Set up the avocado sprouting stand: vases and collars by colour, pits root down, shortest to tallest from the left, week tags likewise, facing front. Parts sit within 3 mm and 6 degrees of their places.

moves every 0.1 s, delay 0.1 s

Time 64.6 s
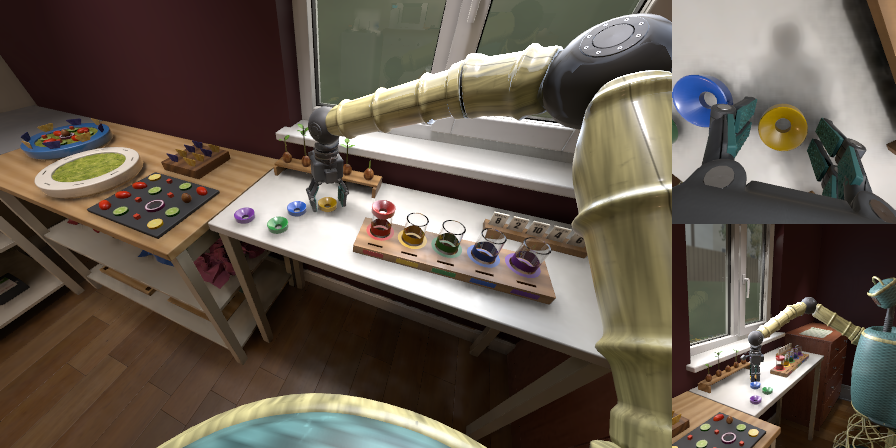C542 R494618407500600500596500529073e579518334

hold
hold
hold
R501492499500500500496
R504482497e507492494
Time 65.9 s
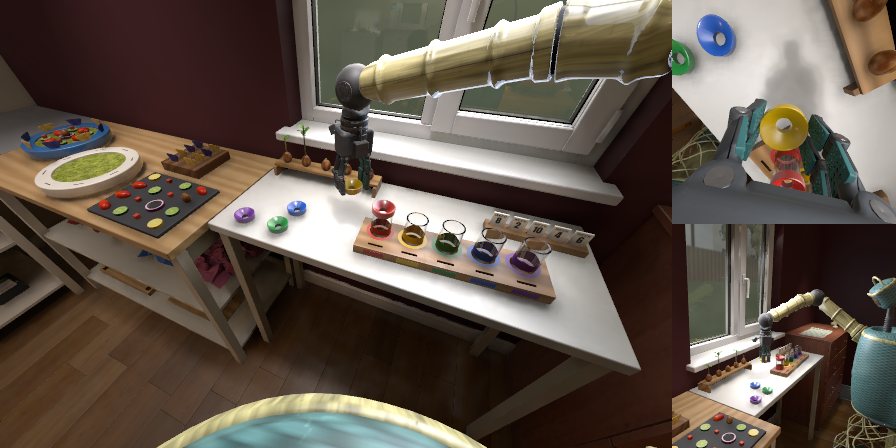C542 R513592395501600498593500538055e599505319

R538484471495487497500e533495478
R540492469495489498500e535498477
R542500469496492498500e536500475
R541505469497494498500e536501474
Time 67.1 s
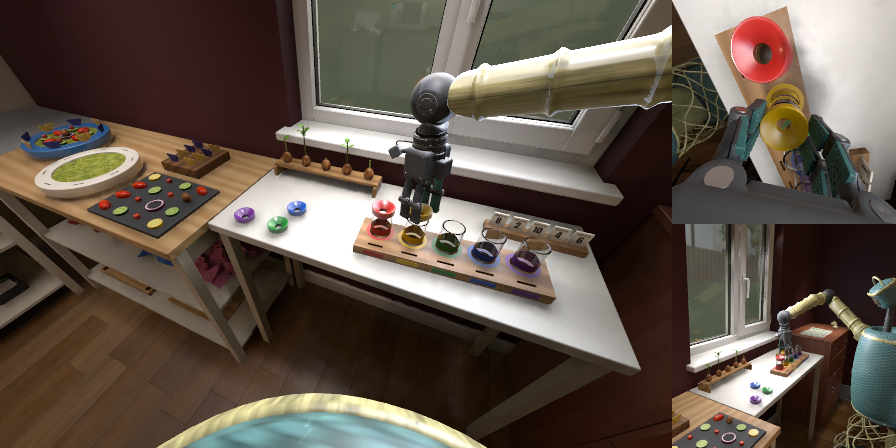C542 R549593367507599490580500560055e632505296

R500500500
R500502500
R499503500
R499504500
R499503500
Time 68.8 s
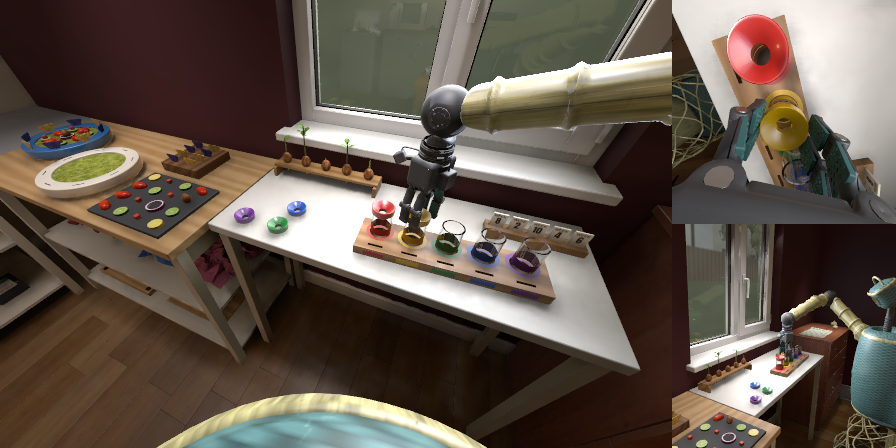C542 R549597367500600500580500560055e638508292

hold
R499500500500500500517
hold
hold
hold
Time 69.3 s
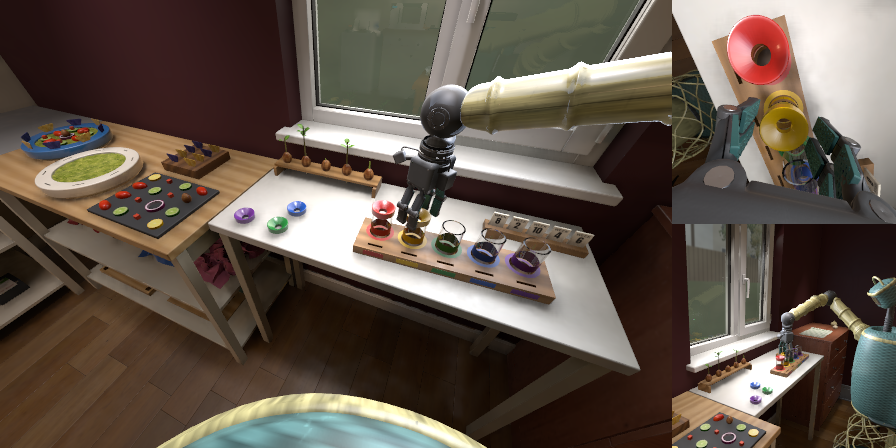C542 R549597367500600500580500560073e638508292

hold
R499493500
R496485501
R485481503500502500500
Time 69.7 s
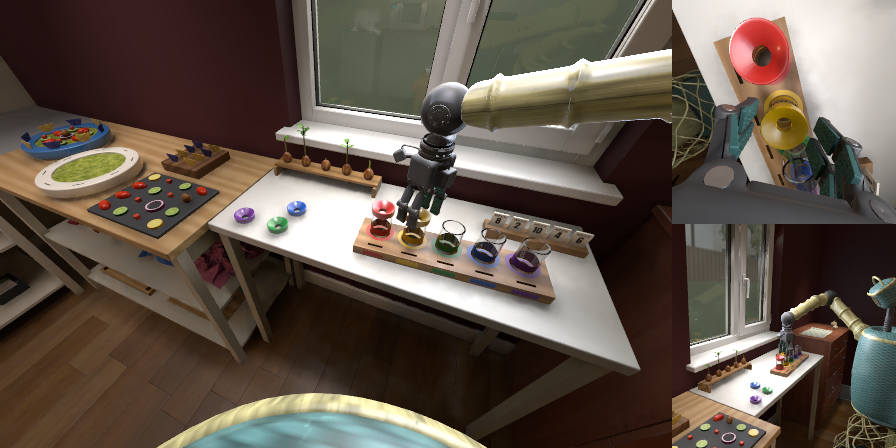C542 R549595367500600500580500560073e637507292

R471481506500505500500e478487511
R457485509500507500500e468487519
R449490510500508500500e459486524
R446495511500509500500e455487525
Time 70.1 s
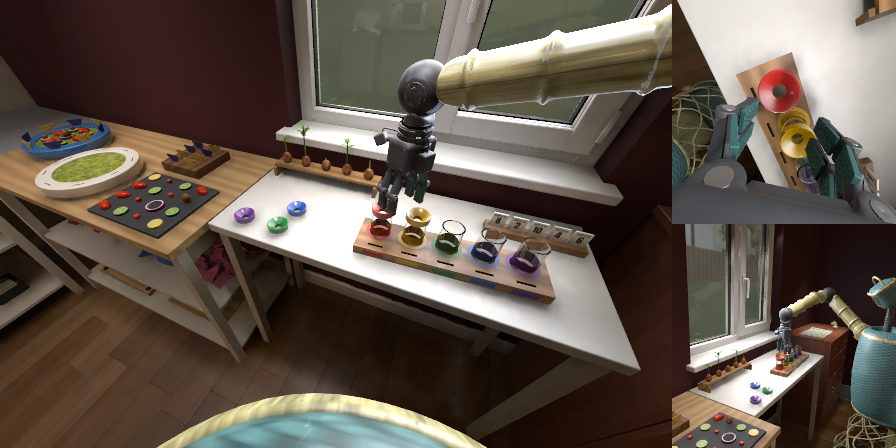C542 R535587370500600500585500553073e628502296

R445499510500510500505e454489525
R445505510500511500500e453493525
R445509510501511501500e453496524
R446514509501510501500e453499523
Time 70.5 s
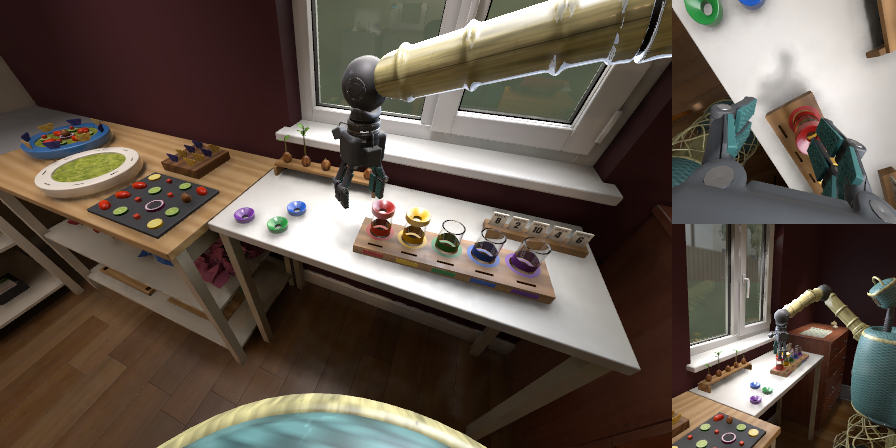C542 R511588375501600500592500539078e608497308

R448516508500510500500e453501523
R449519509500509500500e452504522
R449520510501508501500e452507520
R449522510501508501500e453510519
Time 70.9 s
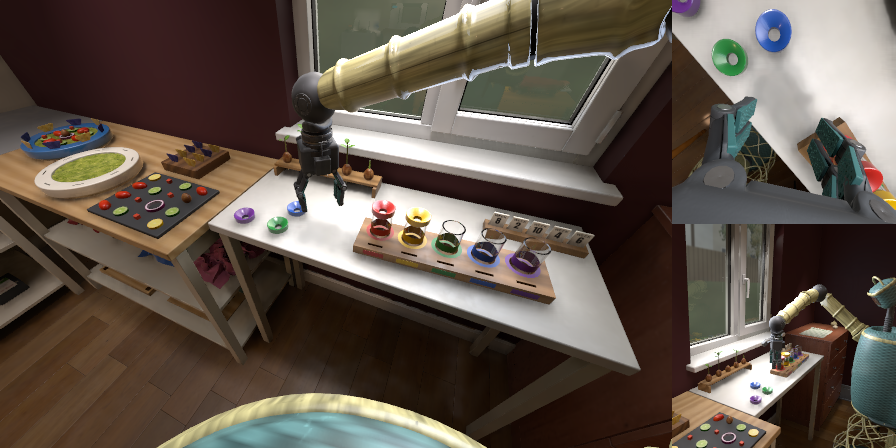C542 R488595379501600499597499526077e586497318

R450522509501507501500e453512519
R453525509501506500500e455514517
R457527509501506500500e458517516
R468526507501504501500
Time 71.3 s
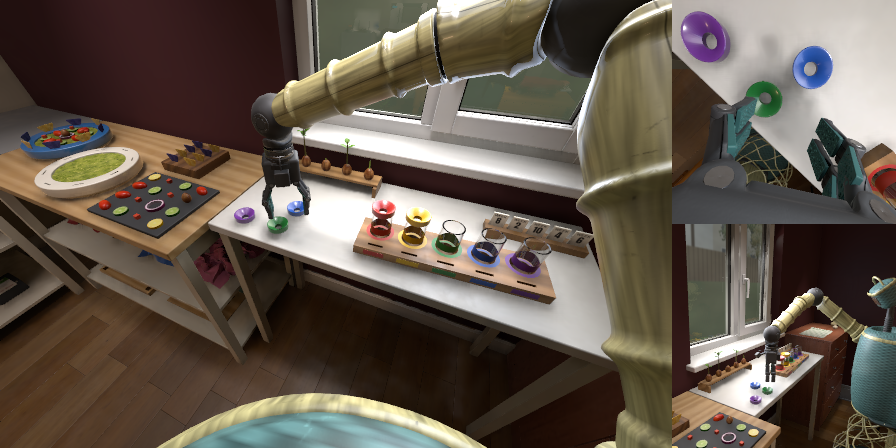C542 R467605383501600500599499515078e565502326

R482521504501502501500
R493513501
hold
hold
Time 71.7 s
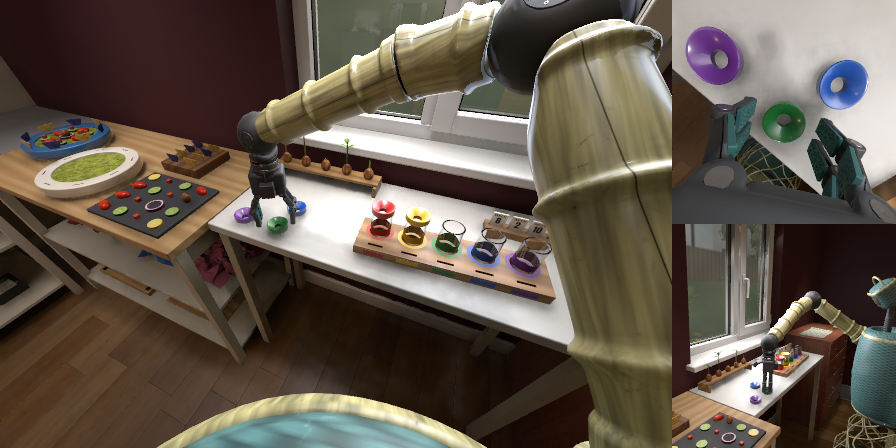C542 R459613384500600500599500512078e555507330

hold
hold
R501507500
R501513500500501500500
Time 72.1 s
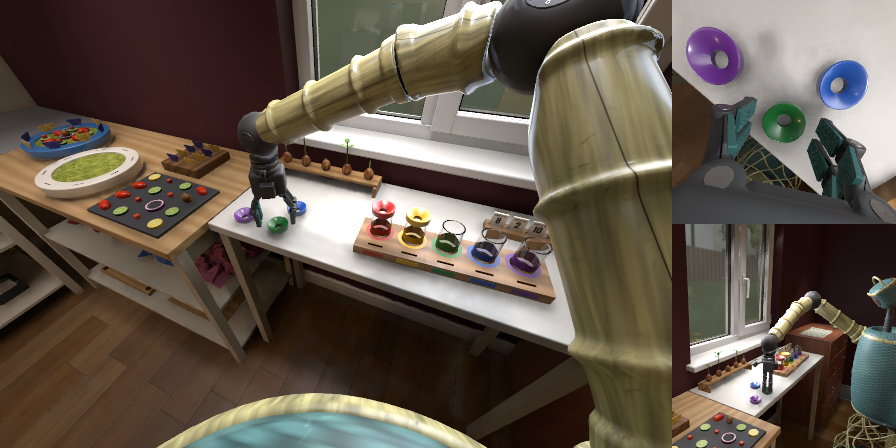C542 R459614384500600501599500512078e555508330

R501513500
R500507500
R500503499
hold
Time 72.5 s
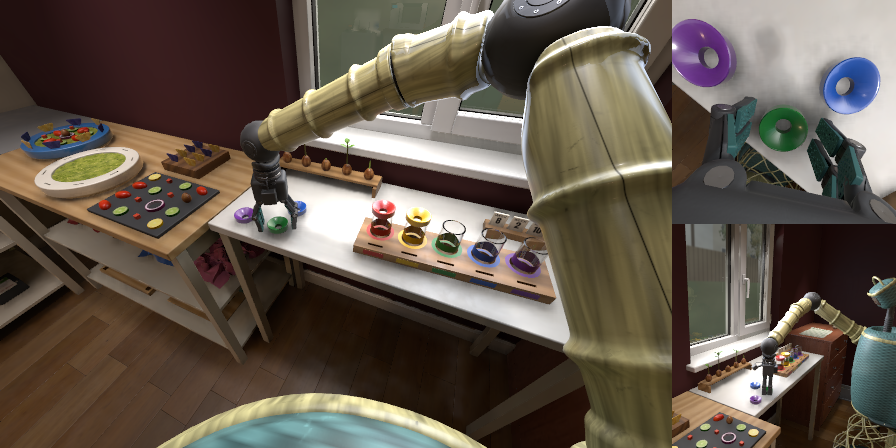C542 R460618384500600500599500511078e554509331

hold
R500499500500500500475
hold
R500500500
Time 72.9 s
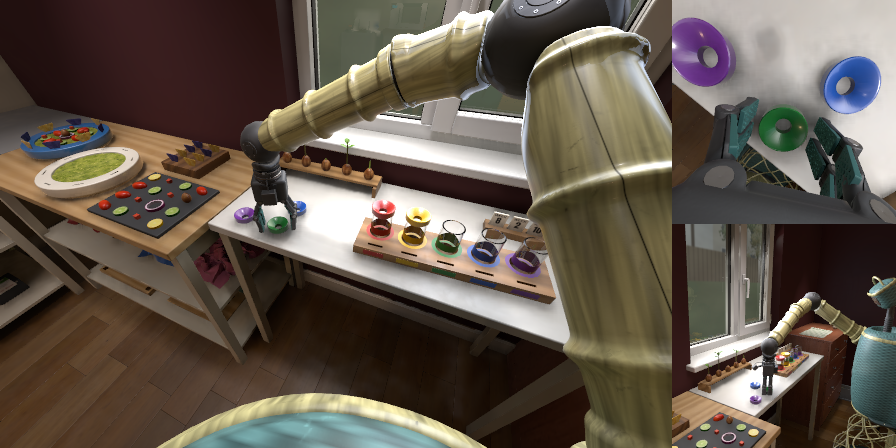C542 R460618384500600500599500511064e554509331

hold
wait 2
R503492499
R507482498499499500500e512494496
R519473496499497500500e524490493
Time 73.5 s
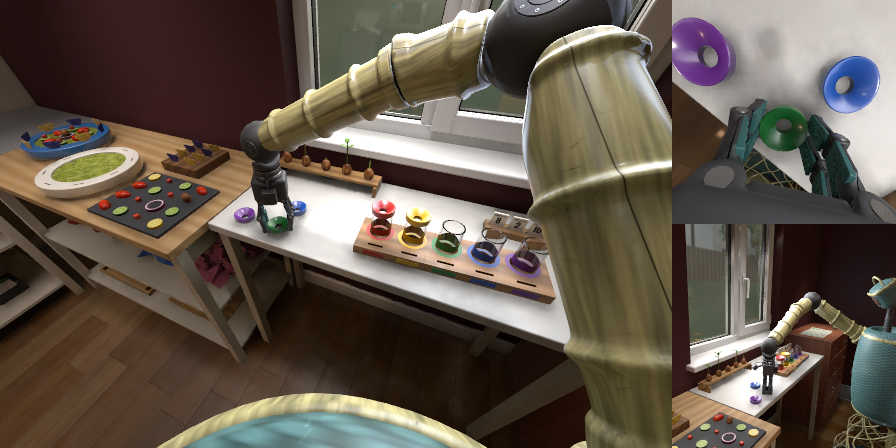C542 R460617384500600500599500511055e555508330

R532471493499496500500e533485488
R540470491499496500500e540483485
R544472489499495500500e543485484
R546475490499494499500e545488483
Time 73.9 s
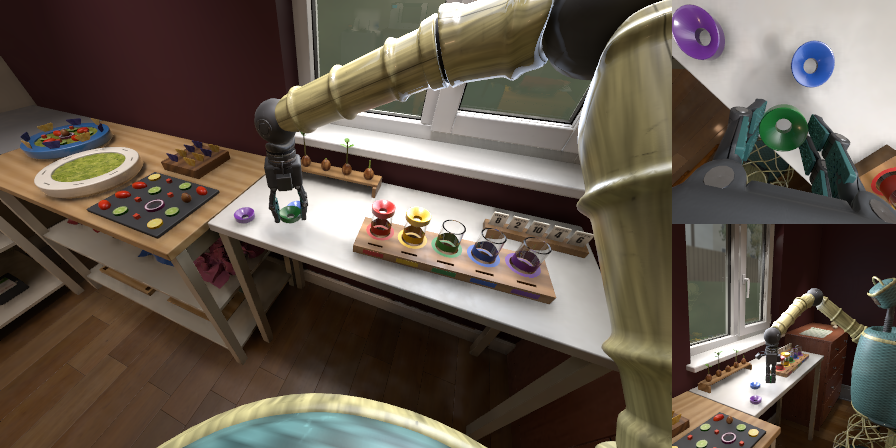C542 R475603380500600499598500518055e573500324

R548477490498494499500
R548478489498494499500
R548478489498493499500e543493479
R549479489497493499500e544498480
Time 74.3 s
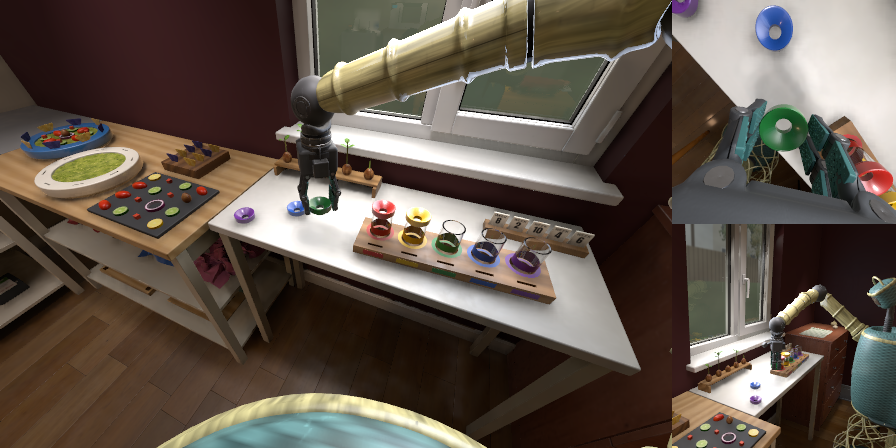C542 R495593376501600498596500527055e593496315

R550480490497493499500e543499479
R550482489498492499500e542499477
R550485489498492499500e541501477
R552489489497492498500e540504477
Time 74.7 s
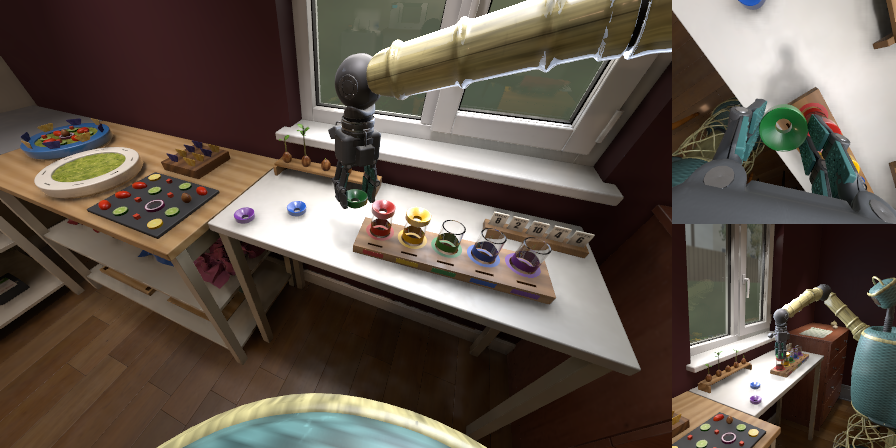C542 R514586371502600496593500536055e607496307

R553493489497491498500e539507476
R552498489498491498500e539509476
R553501489498492499500e538510476
R553505489498493499500e537512476
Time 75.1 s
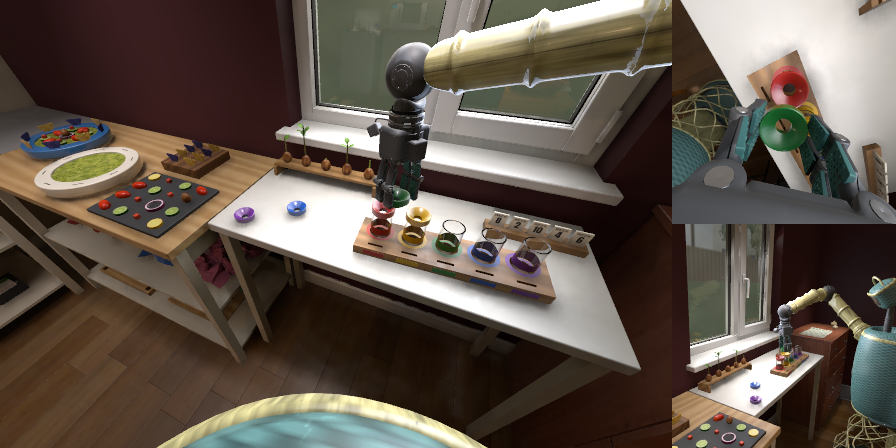C542 R537582367504600493588500548055e625499296

R552509490499494498500e535514476
R549514490498494498500e532516478
R544516491498494499500e528516481
R531518494499496499500e519513488
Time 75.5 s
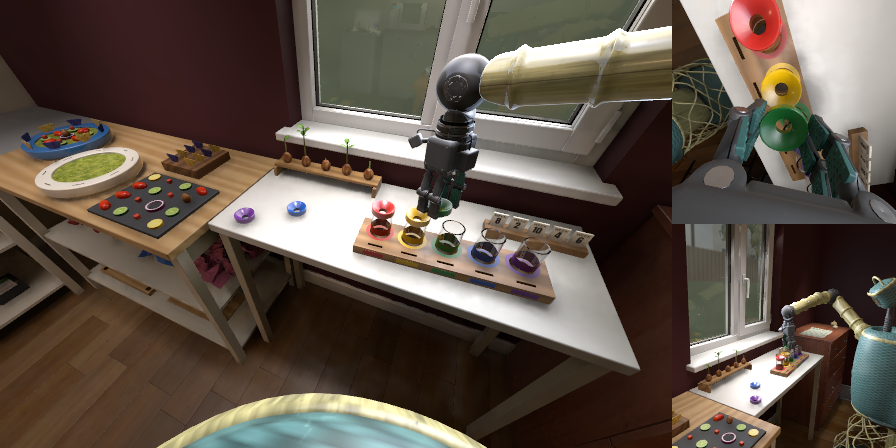C542 R559586362506599492583500556055e641505286

R517517496500498499500e510509495
R506510498e504505499
hold
hold
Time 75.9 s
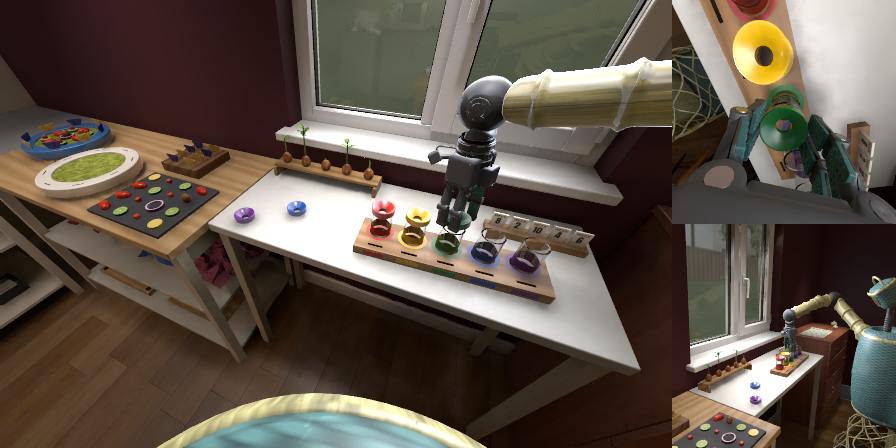C542 R568593360507599491580500560055e647509282

hold
hold
R500500500
R500501500
R499503501
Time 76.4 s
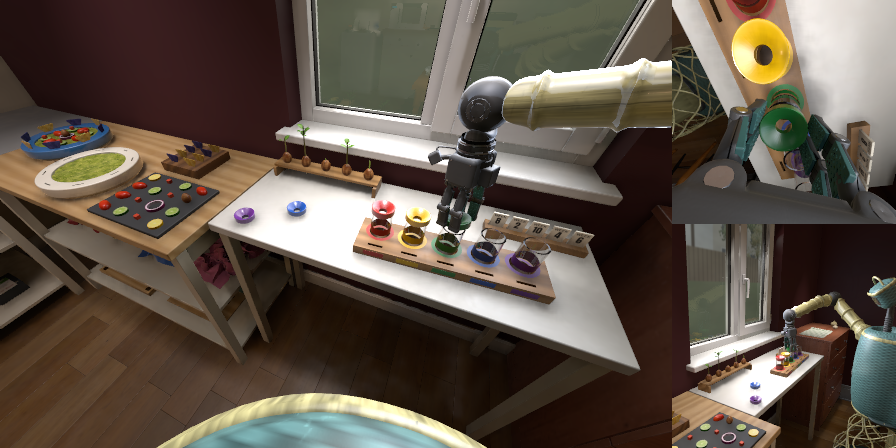C542 R568593360507599491580500560055e647509282

R499504501
R499503501
R499503501501500501500
R499503501503500502500
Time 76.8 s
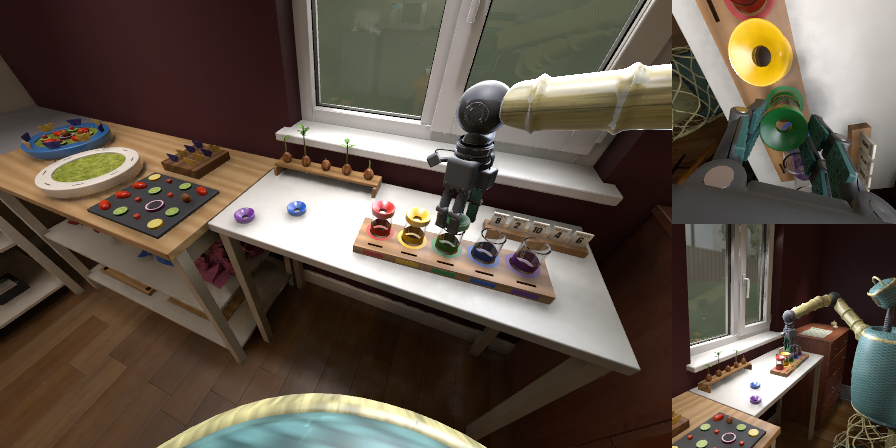C542 R568594360507599491580500560055e647510282

R500503500505500504500
R501503498506500505500
R501504497506500504500
R500505499
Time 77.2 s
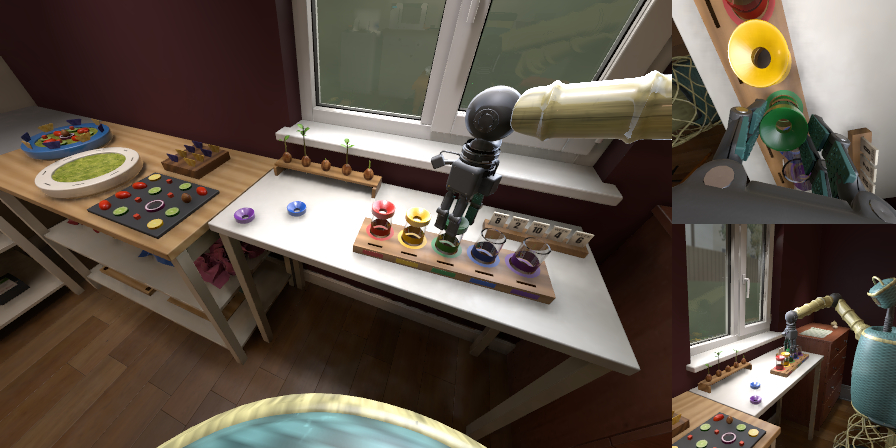C542 R568596360501600499580500560055e650512279

R499505500
R499500500
R499500500500500500497
hold
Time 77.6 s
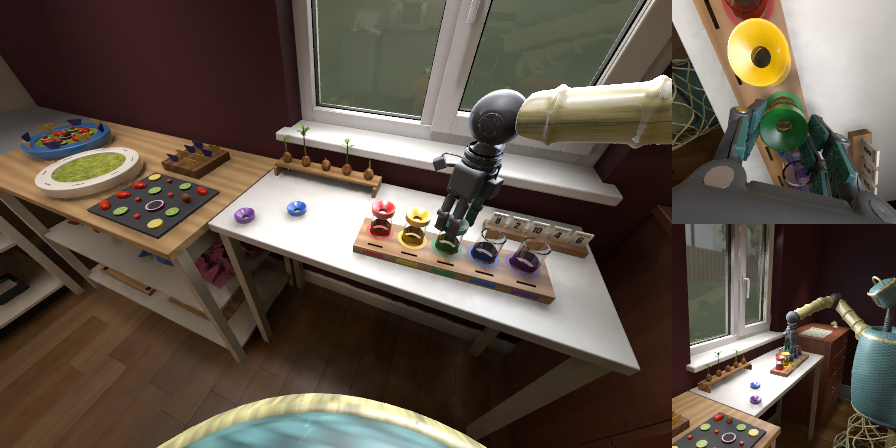C542 R568596360500600501580499560055e652512277

hold
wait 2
R500500500500500500518
hold
hold
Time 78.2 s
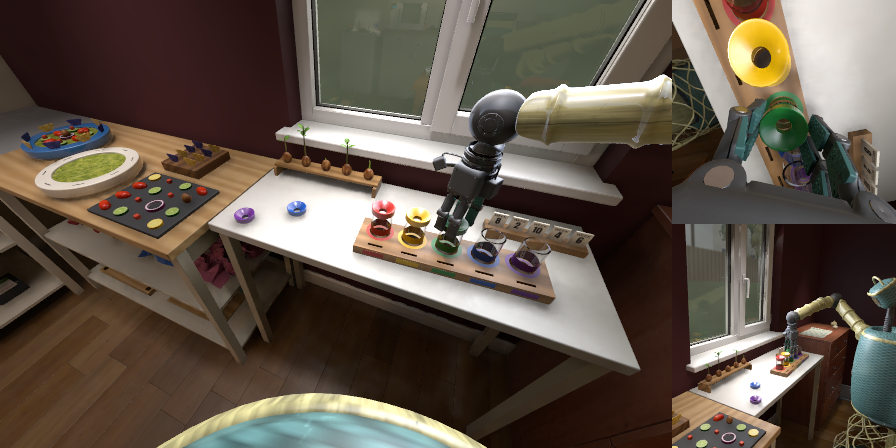C542 R568597360500600501580499560063e652512277

hold
R499498500
R498491501
R495485502
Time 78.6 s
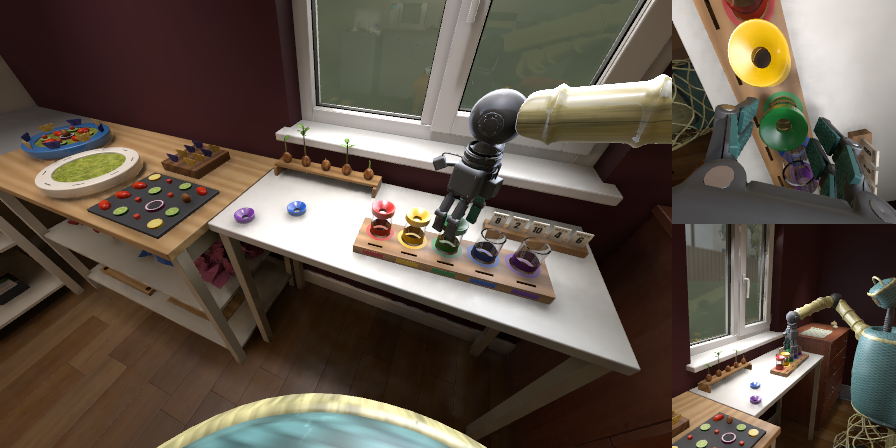C542 R568596360500600501580499560073e652512277

R485483506
R474485512e481490518
R463487519e474490528
R456490521e467489533
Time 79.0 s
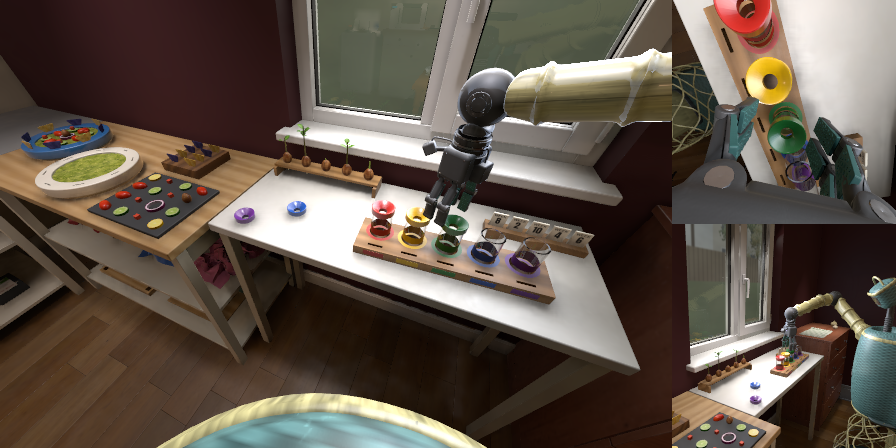C542 R560589364500600501580499560073e647508281

R453493522e463489534
R452496522500500500505e462492533
R452500522e461494533
R452503521e462497531
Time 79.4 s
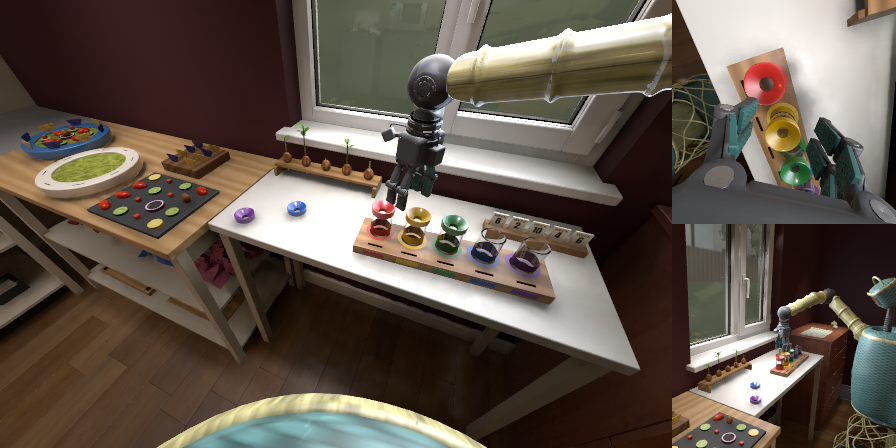C542 R540586373501600500580499560078e631504296

R452505520e462499530
R453508520e461502530
R453510520e461504529
R454513519
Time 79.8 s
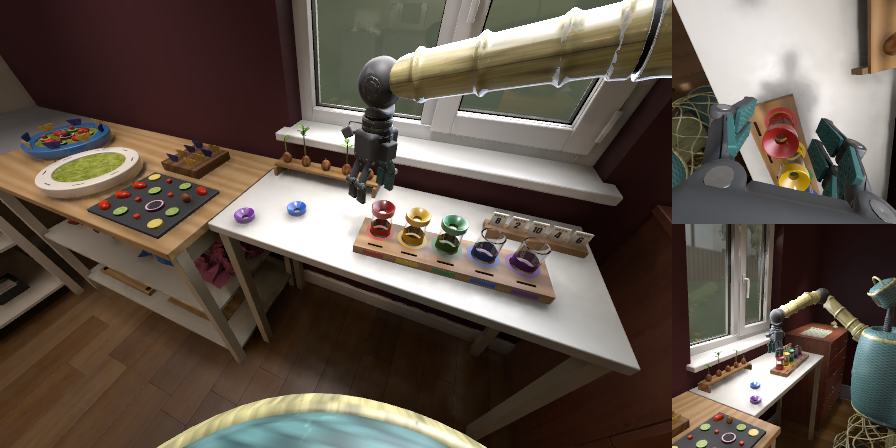C542 R519589382501600500580499560078e613503310

R454515519
R454516519e460511526
R455518518e461515525
R456519518e460515523
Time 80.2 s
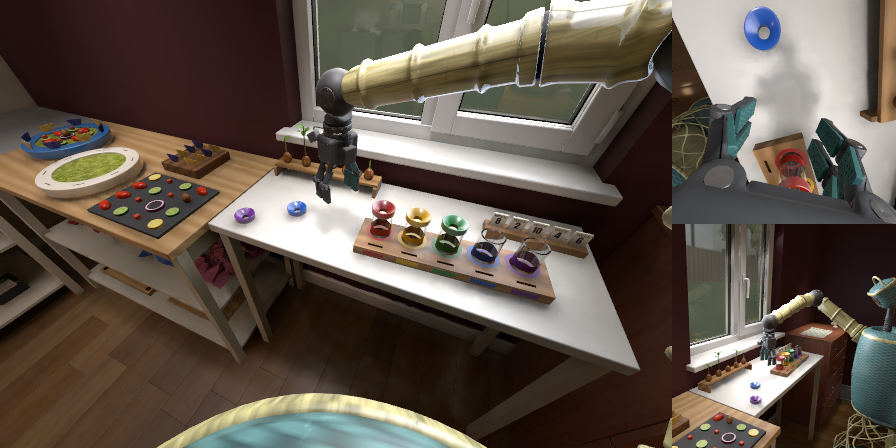C542 R497597392501600500580500560078e590508324

R455520518e459516522
R456521518e459517520
R460523517e461519518
R466524514
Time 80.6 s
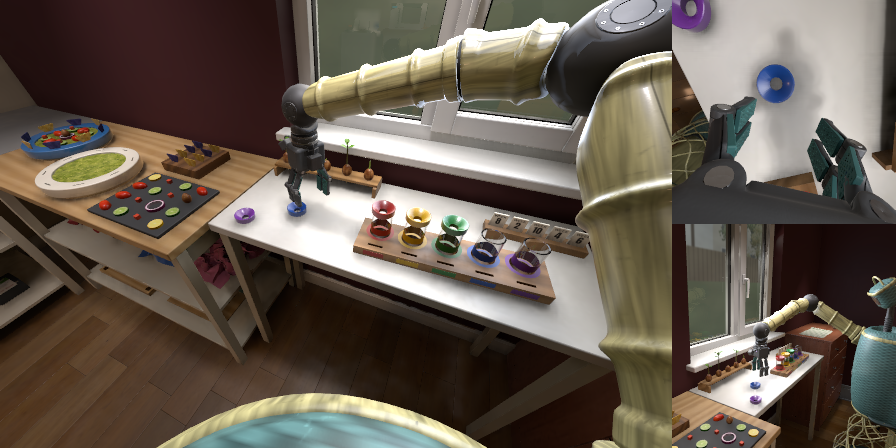C542 R480605399501600499580500560078e576514332

R476522510
R487518505
R497509502
R500502501
